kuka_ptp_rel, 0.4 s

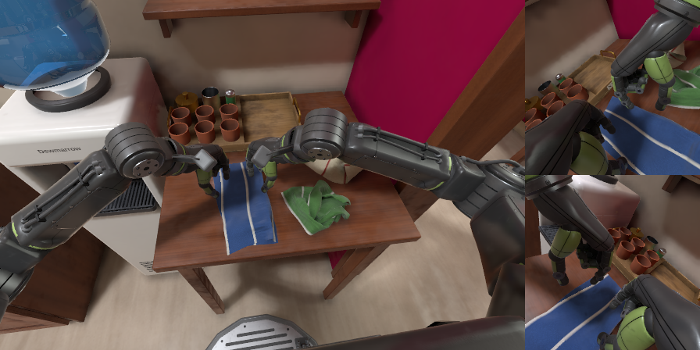R joints 58 40 -64 121 51 -71 51, 433 -48 84, -10 19 -98, 89 45 0, 23, tips 15 20 125, 15 73 126, 7 43 74, -10 40 66, -21 39 60. L joints 48 33 -52 119 49 -79 43, 433 38 85, -12 -20 -97, -88 47 1, 23, tips 15 -20 124, 15 -73 126, 6 -44 75, -10 -40 66, -21 -39 59. Torso joints 374. Base. Head -8 52. Camera 97 -11 536, 61 -9 -79, -14 -99 0

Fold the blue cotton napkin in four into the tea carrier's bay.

R: PTP_REL {A1 -1.24, A2 -0.09, A3 -0.46, A4 -0.51, A5 -1.55, A6 0.87, A7 0.22}
R: GRIP(25.5)
R: SET_thumb({thumb_x -0.2, thumb_y -2.4, thumb_z 0.0})
R: SET_index({index_x 0.1, index_y 2.5, index_z 0.0})
L: PTP_REL {A1 -1.32, A2 -0.29, A3 -0.79, A4 -0.07, A5 -2.32, A6 1.08, A7 0.51}
L: GRIP(25.9)
L: SET_thumb({thumb_x -0.2, thumb_y 2.2, thumb_z 0.0})
L: SET_index({index_x 0.1, index_y -2.7, index_z -1.0})
